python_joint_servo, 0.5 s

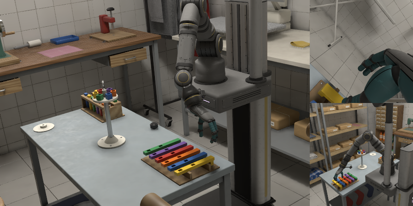R joints -34 35 3 108 73 29 -119, 368 351 126, 5 5 -100, -2 100 5, 55, tips 13 5 104, 18 73 105, 3 73 105. Torso joints 581. Base. Camera 1199 1418 775, -48 -81 -35, -84 54 -9
arm.servo_j([-0.593, 0.607, 0.060, 1.889, 1.272, 0.511, -2.078])
arm.gripper.move(0.055)
arm.move_thumb(0.013, 0.005, 0.104)
arm.move_index(0.018, 0.073, 0.105)
arm.move_middle(0.003, 0.073, 0.105)
torso.move(0.581)
base.move(0.000, 0.000, 0.000)

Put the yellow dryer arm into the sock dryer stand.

arm.servo_j([-0.544, 0.717, 0.111, 1.862, 1.372, 0.468, -2.230])
arm.gripper.move(0.021)
arm.move_thumb(0.013, 0.023, 0.104)
arm.move_index(0.018, 0.058, 0.105)
arm.move_middle(0.003, 0.060, 0.105)
